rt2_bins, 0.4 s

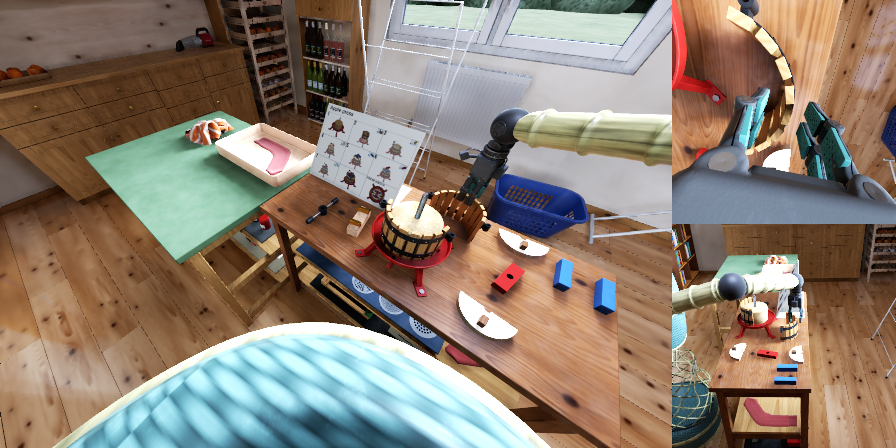R 842 -88 881, 0 1 -100, 93 -36 -1, 48. Camera 120 37 1375, 59 32 -74, 47 -88 0

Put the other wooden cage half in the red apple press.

0 128 128 121 128 129 128 145
